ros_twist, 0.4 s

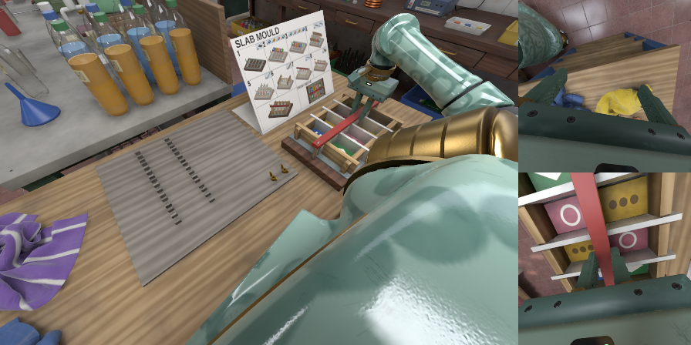R 247 -645 923, -1 0 -100, 99 -13 -1, 21. L 204 578 1013, 1 0 -100, 58 82 1, 110. Base. Head -48 54. Camera 137 -54 1309, 39 -44 -81, -74 -67 0

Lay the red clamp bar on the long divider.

right_twist: {linear: {x: -0.001, y: 0.001, z: -0.019}, angular: {x: 0.00, y: 0.00, z: 0.00}}
right_gripper: {position: 0.009}
left_twist: {linear: {x: 0.000, y: 0.000, z: 0.000}, angular: {x: 0.00, y: 0.00, z: 0.00}}
left_gripper: {position: 0.110}
cmd_vel: {linear: {x: 0.000, y: 0.000}, angular: {z: 0.000}}
head: {pan: 0.00, tilt: 0.00}
